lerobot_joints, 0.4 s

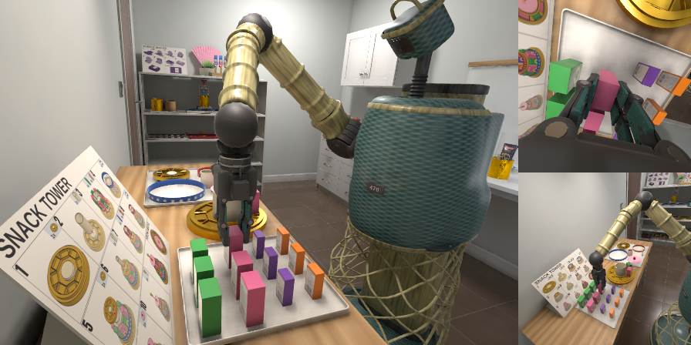R joints 134 16 42 102 -48 -58 -19, 716 -17 101, 0 0 -100, -96 29 0, 31. Torso joints 465. Camera 1007 442 400, -58 -76 -29, -80 60 5
{"j1.pos": 134.2, "j2.pos": 16.3, "j3.pos": 42.4, "j4.pos": 102.3, "j5.pos": -47.6, "j6.pos": -58.1, "j7.pos": -18.6, "grip.pos": 27, "t1.pos": 465.3}

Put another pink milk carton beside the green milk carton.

{"j1.pos": 137.7, "j2.pos": 25.6, "j3.pos": 44.7, "j4.pos": 107.7, "j5.pos": -51.5, "j6.pos": -63.8, "j7.pos": -36.5, "grip.pos": 26, "t1.pos": 464.7}
